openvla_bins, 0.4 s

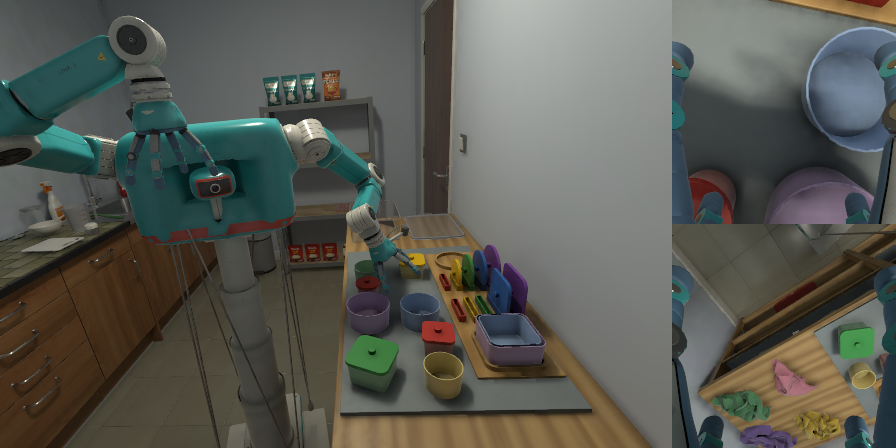R -298 -90 613, 9 94 34, 99 -13 11, 126, tips 0 -73 123, 72 0 123, 0 72 123, -72 0 123. L 188 152 1023, 54 79 30, 67 -19 -71, 126, tips 0 72 123, 72 0 123, 0 -73 123, -73 0 123. Base. Camera 1485, -9 -94 -34

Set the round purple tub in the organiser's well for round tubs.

128 128 128 128 128 128 255 128 128 128 128 128 128 128 128 128 128 128 128 99 141 114 125 112 160 255 128 128 128 128 128 128 128 128 128 128 128 128 128 128 128
